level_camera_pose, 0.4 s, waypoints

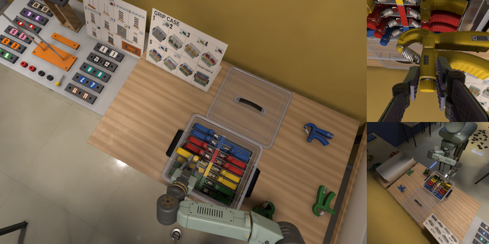R 40 839 39, 37 70 61, -89 7 46, 22. Base. Camera 1090, 0 97 24, 100 0 0
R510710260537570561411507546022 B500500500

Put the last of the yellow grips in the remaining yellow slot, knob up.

R510710260537571560411507546013 B484474500
